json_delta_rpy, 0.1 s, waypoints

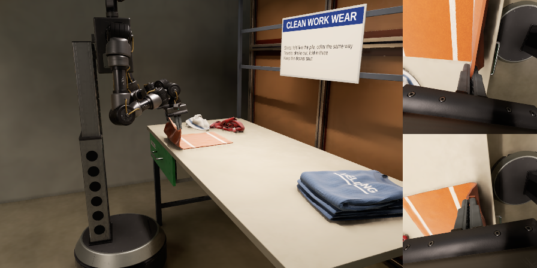R 354 -212 947, 15 1 -99, -98 -9 -15, 3. L 340 47 948, 15 -2 -99, -98 9 -15, 3. Base. Camera 18 -1895 1340, 26 94 -24, 96 -27 -1

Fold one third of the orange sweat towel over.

{"right": {"position": {"x": -9.4, "y": 16.9, "z": -0.3}, "rotation": {"roll": -0.3, "pitch": 0.1, "yaw": 2.9}, "grip": 0.00}, "left": {"position": {"x": -21.9, "y": 16.7, "z": -0.4}, "rotation": {"roll": -0.2, "pitch": 0.5, "yaw": 2.4}, "grip": 0.00}, "base": {"forward": 17.7, "left": -0.4, "turn_left": -2.5}}
